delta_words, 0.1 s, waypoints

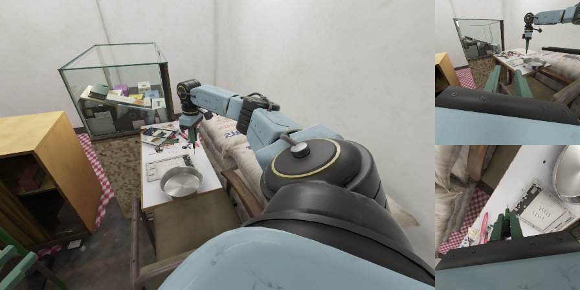R -101 427 661, -1 100 -1, -36 -1 -93, 12. L -363 362 165, 18 0 98, 95 26 -18, 30. Camera 1235, 0 57 82, 100 0 0

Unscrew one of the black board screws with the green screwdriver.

R down 2 ccw 1 close 12 L near 1 tipleft 1 open 1
